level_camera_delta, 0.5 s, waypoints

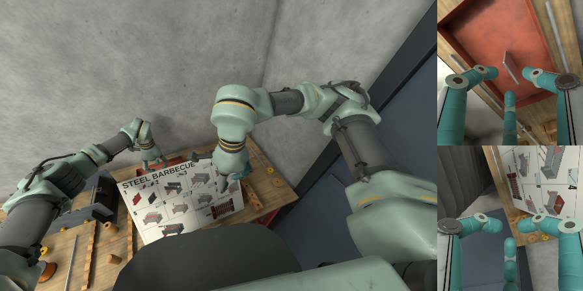R 28 392 238, -1 100 0, 39 0 92, 24, tips 0 -20 132, 17 10 133, -17 10 132. L -301 612 447, 0 100 0, -38 0 92, 39, tips 0 28 146, 24 -14 147, -24 -14 147. Base. Camera 1520, 0 72 69, 100 0 0

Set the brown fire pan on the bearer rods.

R500500500500500500501t500500499i500500500m500500500 L503538499500500500501t500500500i500500500m500500500 B500500500
